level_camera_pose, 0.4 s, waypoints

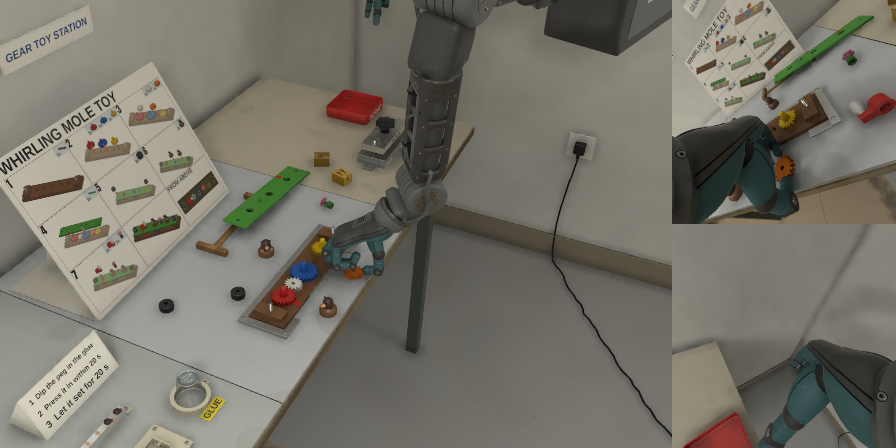R 95 662 1745, -20 95 -25, -13 23 97, 72, tips 15 -12 123, 16 105 124, 6 44 75, -10 40 66. L 39 862 1016, -4 99 -14, 98 1 -19, 19, tips 17 -23 106, 17 -70 107, 7 -43 74, -10 -40 66. Base. Camera 862, 1 59 80, 100 -1 0
R524665686480595475487523597072t500500500i500500500m500500500r500500500 L510716504496599486598501481019t500500500i500500500m500500500r500500500 B500500500

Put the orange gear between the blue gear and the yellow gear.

R524666686480595475487522597072 L510716504497599486598500481015t500497499i500505499m500500497r500500497
